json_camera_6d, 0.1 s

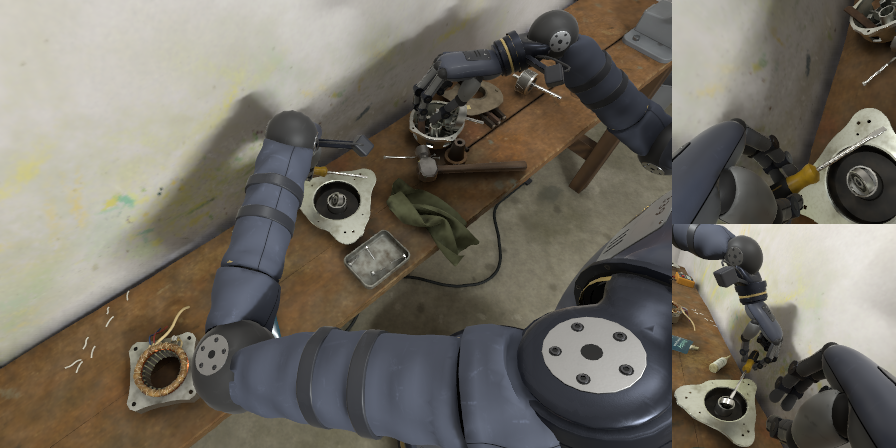R 164 -192 797, -43 64 64, -90 -28 -33, 10, tips 15 34 125, 24 60 126, 7 59 126, -10 40 66, -22 39 60. L -51 -105 850, -6 53 85, -6 85 -53, 15, tips 16 -31 124, 23 -61 125, 6 -61 125, -10 -43 56, -22 -42 51. Base. Camera 783, -3 -53 -85
{"right": {"position": [0.164, -0.192, 0.797], "rotation": [0.030, 0.719, -0.695, -0.902, -0.281, -0.329], "gripper": 0.010, "thumb": [0.015, 0.034, 0.125], "index": [0.024, 0.060, 0.126], "middle": [0.007, 0.059, 0.126], "ring": [-0.010, 0.040, 0.066], "little": [-0.022, 0.039, 0.060]}, "left": {"position": [-0.051, -0.105, 0.850], "rotation": [0.996, 0.084, 0.013, -0.064, 0.846, -0.530], "gripper": 0.015, "thumb": [0.016, -0.031, 0.124], "index": [0.023, -0.061, 0.125], "middle": [0.006, -0.061, 0.125], "ring": [-0.010, -0.043, 0.056], "little": [-0.022, -0.042, 0.051]}, "base": [0.000, 0.000, 0.000]}

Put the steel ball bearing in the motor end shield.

{"right": {"position": [0.164, -0.192, 0.797], "rotation": [0.030, 0.718, -0.695, -0.902, -0.281, -0.329], "gripper": 0.011, "thumb": [0.015, 0.033, 0.124], "index": [0.023, 0.059, 0.126], "middle": [0.007, 0.059, 0.126], "ring": [-0.010, 0.040, 0.066], "little": [-0.021, 0.039, 0.060]}, "left": {"position": [-0.019, -0.123, 0.864], "rotation": [0.975, 0.201, -0.092, -0.220, 0.830, -0.513], "gripper": 0.000, "thumb": [0.016, -0.043, 0.121], "index": [0.023, -0.056, 0.123], "middle": [0.006, -0.055, 0.123], "ring": [-0.010, -0.043, 0.056], "little": [-0.021, -0.041, 0.052]}, "base": [0.000, 0.000, 0.000]}
